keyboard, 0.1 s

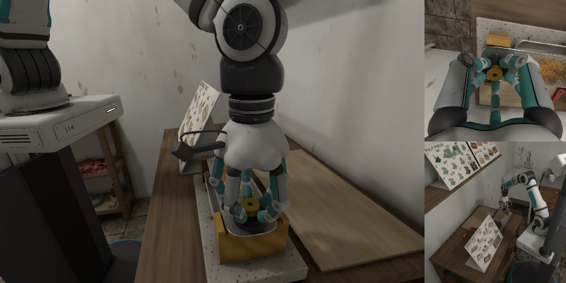R 50 225 250, 1 100 0, 60 0 80, 38, tips 0 -27 146, 26 -9 146, 16 22 147, -16 22 146, -26 -8 146. Base. Camera 361, -2 40 92, 100 6 0

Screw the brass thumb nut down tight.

> q11
